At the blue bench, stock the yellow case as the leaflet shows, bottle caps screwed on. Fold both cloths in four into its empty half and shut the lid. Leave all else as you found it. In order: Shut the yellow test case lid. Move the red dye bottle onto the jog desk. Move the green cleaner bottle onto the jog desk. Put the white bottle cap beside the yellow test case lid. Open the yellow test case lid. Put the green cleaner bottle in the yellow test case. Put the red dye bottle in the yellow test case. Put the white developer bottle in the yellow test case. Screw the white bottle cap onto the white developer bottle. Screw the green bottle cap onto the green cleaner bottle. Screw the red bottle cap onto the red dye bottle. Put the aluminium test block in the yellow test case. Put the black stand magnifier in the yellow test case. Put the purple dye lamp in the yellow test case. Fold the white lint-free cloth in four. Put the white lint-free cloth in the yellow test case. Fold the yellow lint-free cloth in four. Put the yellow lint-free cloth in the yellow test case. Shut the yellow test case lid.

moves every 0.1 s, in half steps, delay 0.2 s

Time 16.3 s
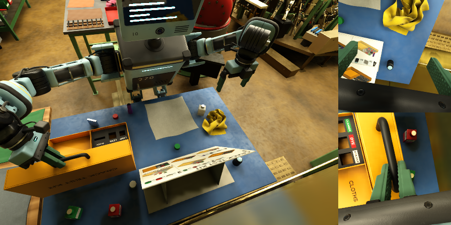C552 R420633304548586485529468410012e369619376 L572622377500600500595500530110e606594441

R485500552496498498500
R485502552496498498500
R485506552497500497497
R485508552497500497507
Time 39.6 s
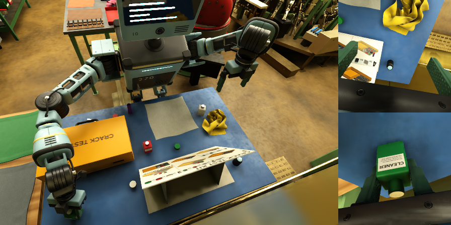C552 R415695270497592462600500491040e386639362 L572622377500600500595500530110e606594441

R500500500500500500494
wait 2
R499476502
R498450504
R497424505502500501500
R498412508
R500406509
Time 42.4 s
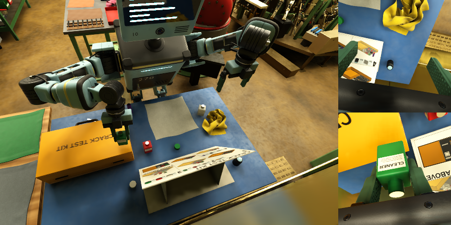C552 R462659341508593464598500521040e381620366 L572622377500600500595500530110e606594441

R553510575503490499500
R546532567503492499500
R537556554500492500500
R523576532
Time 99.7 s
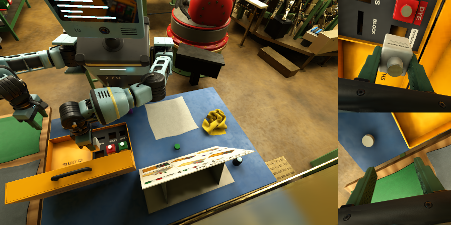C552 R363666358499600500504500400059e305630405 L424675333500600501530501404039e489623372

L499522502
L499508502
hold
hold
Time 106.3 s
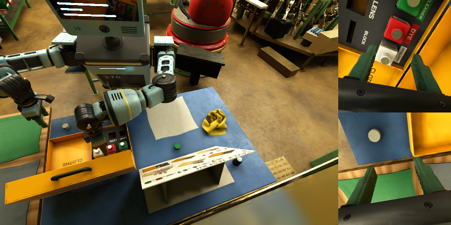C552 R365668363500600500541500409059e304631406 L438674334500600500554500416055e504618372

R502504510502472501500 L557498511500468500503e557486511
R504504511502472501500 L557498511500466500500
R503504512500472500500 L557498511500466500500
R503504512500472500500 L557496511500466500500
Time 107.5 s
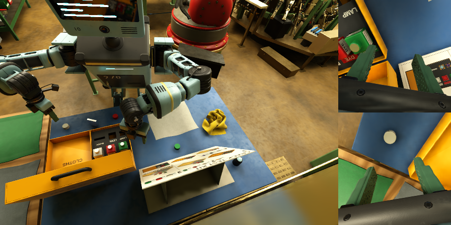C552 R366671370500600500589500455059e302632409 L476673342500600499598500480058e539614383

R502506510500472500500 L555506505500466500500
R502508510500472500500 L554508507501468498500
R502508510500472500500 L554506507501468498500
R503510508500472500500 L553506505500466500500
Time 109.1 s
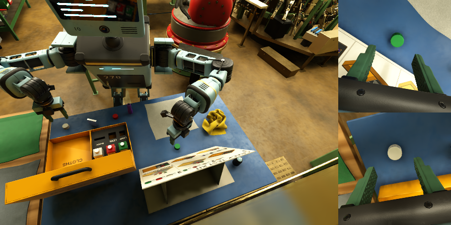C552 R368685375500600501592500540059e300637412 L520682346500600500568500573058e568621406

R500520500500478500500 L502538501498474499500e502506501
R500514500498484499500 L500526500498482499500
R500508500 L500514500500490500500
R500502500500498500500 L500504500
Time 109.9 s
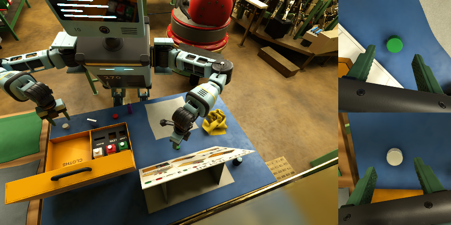C552 R368689375500600500584500554059e300639412 L521690346500600500554500584058e568623406

R500528500499500502493 L500530500
R500532500499500502492 L500534500500502500492
R500536500500500500495 L501536498500502500495
R500534500500502500496 L501536498500500500495
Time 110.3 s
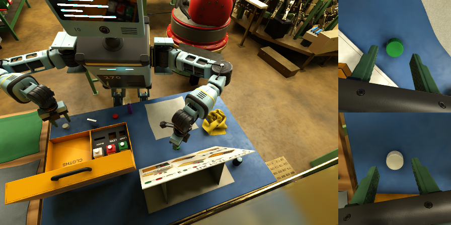C552 R368695375499600500584501554048e300641412 L521696346500600500554500584049e568626405

R498528499 L500530500
R498520499 L500522500
R500510500 L500510500
hold
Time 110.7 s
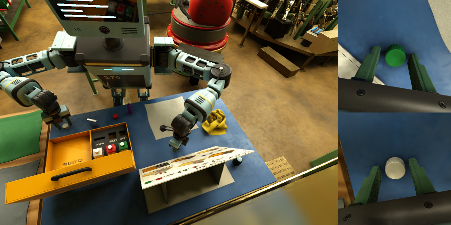C552 R368701375499600500585500553044e300643412 L521702346500600500554500584044e568628404

R500500500
hold
R500500500500500500460 L500500500500500500460
R500500500500500500460 L500500500500500500460
R500500500500500500460 L500500500500500500460
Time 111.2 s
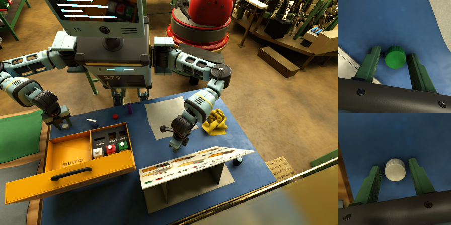C552 R368701375499600500585501553033e300643412 L521703346500600500554500584035e568629404

L500500500500500500471
hold
hold
L500480500502498501500e501488503
L500456500502494501500e501478507
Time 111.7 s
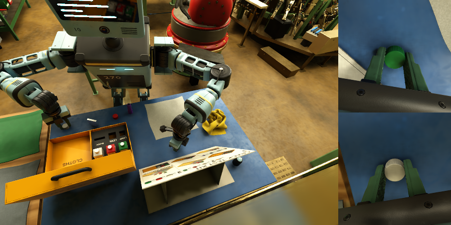C552 R368701375499600500585501553029e300643412 L521702346500600500554500584029e568629404

L500434500500490500500e502472510
L499424502500488500500e500470509
L494418499500488500500
L485422500500486500500
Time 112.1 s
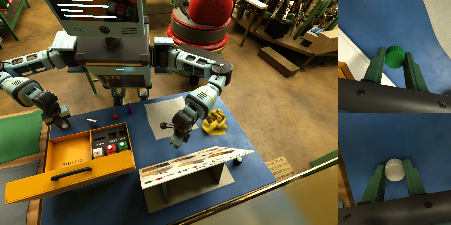C552 R368701375500600500585500553029e300643412 L521690346500600500548500588029e568623406

L464436497502482501500
L443450494502480501500
L428472493500480500500
L419488494500480500500e457478460
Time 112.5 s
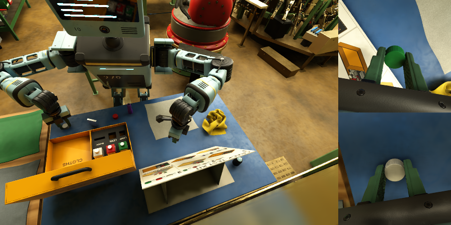C552 R368701375499600500585501553029e300643412 L513675346499600501537500593029e564617403

L417498493500480500500e451478458
L417498493500480500500e449482459
L417500493500482500500e446486460
L419500494500482500500e443488461
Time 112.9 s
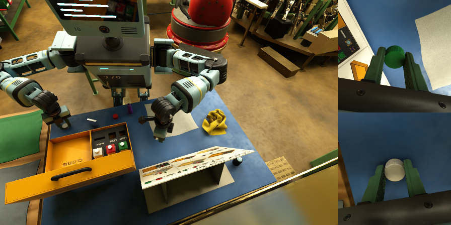C552 R368701375499600500585501553029e300643412 L493674344500600501520499598029e554612394

L417498493500480500500e442486464
L417500493498480499500
L417500493497482501500
L417498493499482502500
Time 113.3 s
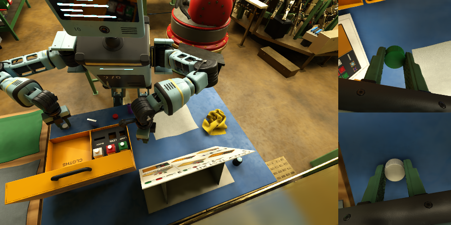C552 R368701375499600500585501553029e300643412 L477673343500600501507499600029e540610385

L419498494500480500500
L422500493500480500500e431492477
L436500495499486502500e443490485
L455498497499490502500e460494491
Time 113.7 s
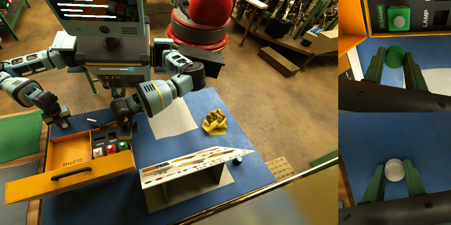C552 R368701375499600500585501553029e300643412 L457673341500600501491499600029e525609379

L477500498e478500494
L492500498e493504497
hold
hold
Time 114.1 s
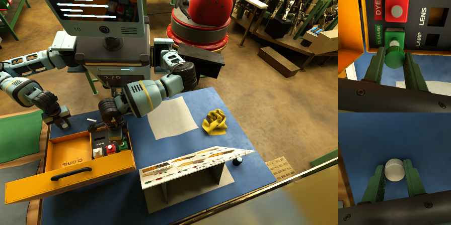C552 R368701375499600500585501553029e300643412 L453673341499600501488499599029e520608378

L502508501
L502514501499500497500
L503520499
L501524498
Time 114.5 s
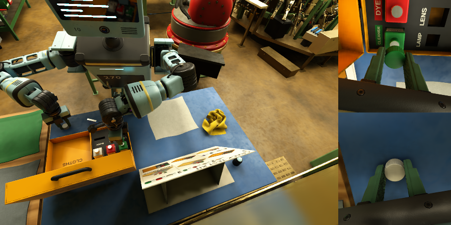C552 R368701375499600500585501553029e300643412 L453675341500600500488500599029e520609377

L502524501
L502524501
L501520498498498499500
L501514498
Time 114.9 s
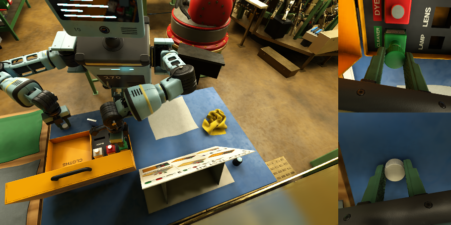C552 R368701375499600500585501553029e300643412 L453680341500600500487500599029e520611377

hold
hold
hold
L499502502
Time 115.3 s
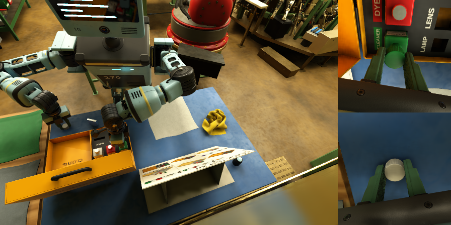C552 R368701375499600500585501553029e300643412 L454682340501600499487501599029e520612376

L499506502502500501500
L497510501
L498508499
L500508500
L500508500
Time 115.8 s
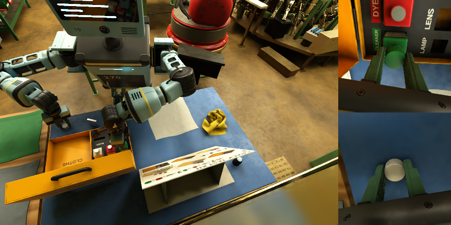C552 R368701375499600500585501553029e300643412 L453683341500600500487500599029e520613376

L500508500
L500508500
L500508500
L500508500
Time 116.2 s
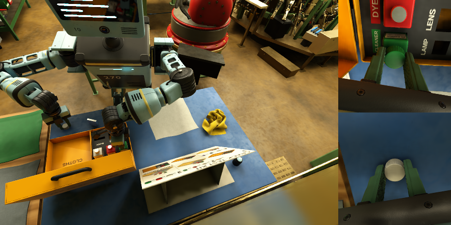C552 R368701375499600500585501553029e300643412 L453685341500600500487500599029e520614376

L500500500
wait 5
L500500500500508500500
L500502500500528500500
L500504500500550500500
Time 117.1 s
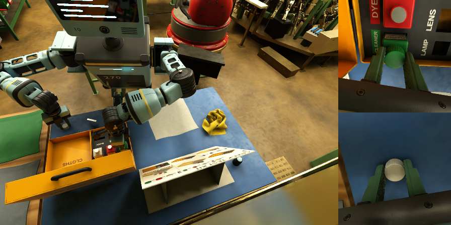C552 R368701375499600500585501553029e300643412 L453685341500600500489500599029e520614376

L500504500500566500500
L500506500502576501500
L500504500502580501500
L502504501500580500500
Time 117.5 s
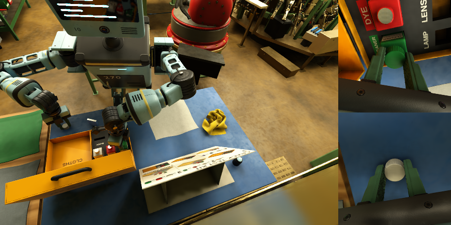C552 R368701375499600500585501553029e300643412 L453685341500600500535500594029e521617375

L502504501500580500500
L500502500503582499500
L500504500503582499500
L502504501500580500500
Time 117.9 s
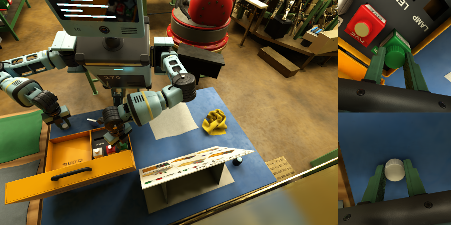C552 R368701375499600500585500553029e300643412 L453685341500600500578500563029e521621374

L502504501500580500500
L502502501503580499500
L502504501503580499500
L501504503501580498500
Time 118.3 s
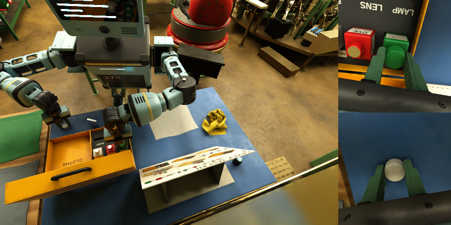C552 R368701375499600500585501553029e300643412 L453685340499600500600501507029e522624374

L501504503501580498500
L502502501503580499500
L502504501503580499500
L502504501501580498500
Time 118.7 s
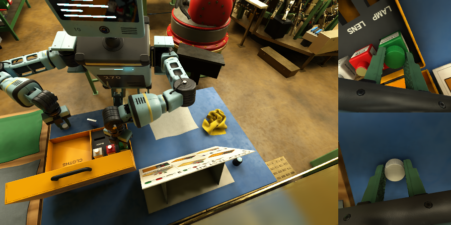C552 R368701375499600500585501553029e300643412 L453685341500600500586500448029e522627374

L502504501501580498500
L502502501503580499500
L503502499503580499500
L502504501501580498500
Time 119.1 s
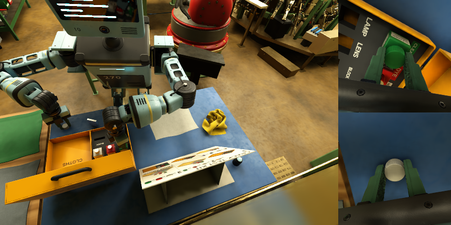C552 R368701375499600500585501553029e300643412 L453685341499600500533500406029e523629373

L502504501501578498500
L502504501501578498500
L503502499501576498500
L503504499501566498500
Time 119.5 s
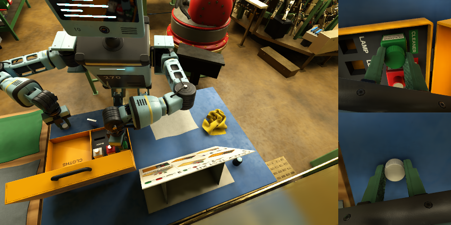C552 R368701375499600500585501553029e300643412 L453685341499600500474500403029e523632373

L503504499501556498500
L502504501501554498500
L502504501501552498500
L503502499501552498500
